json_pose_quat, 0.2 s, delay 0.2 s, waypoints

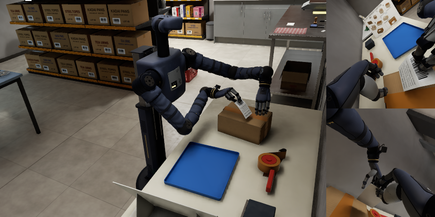R 459 150 992, 86 -6 -50, 50 -6 87, 0, tips 15 40 123, 23 51 124, 5 51 125, -10 42 56, -22 41 51. L 582 143 959, 0 0 -100, -22 98 0, 35, tips 15 -22 124, 21 -72 125, 4 -72 125, -13 -73 122, -27 -74 109. Base. Camera 979 -1222 1786, -54 68 -49, 81 58 -9
{"right": {"position": [0.459, 0.150, 0.992], "rotation": [0.360, 0.640, 0.584, 0.346], "gripper": 0.000, "thumb": [0.015, 0.040, 0.123], "index": [0.023, 0.051, 0.124], "middle": [0.005, 0.051, 0.125], "ring": [-0.010, 0.042, 0.056], "little": [-0.022, 0.041, 0.051]}, "left": {"position": [0.582, 0.143, 0.959], "rotation": [0.000, -0.109, 0.994, -0.002], "gripper": 0.035, "thumb": [0.015, -0.022, 0.124], "index": [0.021, -0.072, 0.125], "middle": [0.004, -0.072, 0.125], "ring": [-0.013, -0.073, 0.122], "little": [-0.027, -0.074, 0.109]}, "base": [0.000, 0.000, 0.000]}

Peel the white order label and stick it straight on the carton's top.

{"right": {"position": [0.459, 0.150, 0.991], "rotation": [0.359, 0.637, 0.587, 0.348], "thumb": [0.016, 0.049, 0.120], "index": [0.022, 0.046, 0.122], "middle": [0.006, 0.048, 0.122], "ring": [-0.011, 0.042, 0.056], "little": [-0.021, 0.040, 0.052]}, "left": {"position": [0.583, 0.143, 0.959], "rotation": [0.001, -0.111, 0.994, -0.003], "little": [-0.027, -0.075, 0.109]}}
